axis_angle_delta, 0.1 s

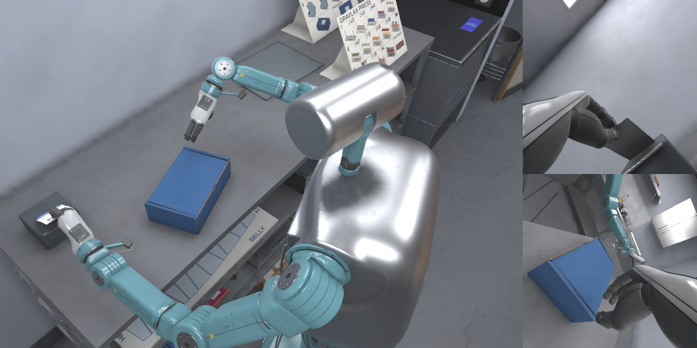R 562 -248 141, 34 10 -93, -4 100 9, 25, tips 15 27 125, 21 66 125, 5 67 125. L 740 165 134, 87 -27 -41, -39 12 -91, 0, tips 15 -43 124, 21 -51 126, 5 -53 125. Base. Camera 14 615 1040, 24 -64 -73, -93 -37 2

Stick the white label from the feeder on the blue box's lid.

right position: 0.0 0.0 0.0; gripper: 2.5; thumb: 0.0 0.0 0.0; index: 0.0 0.0 -0.1; middle: 0.0 0.0 0.0
left position: -0.7 0.2 4.1; rotation: -0.38 -0.93 0.01 1.5; thumb: 0.4 -2.6 -1.3; index: -0.2 2.1 -1.0; middle: 0.0 0.7 -0.4
base: 0.0 0.0 0.0
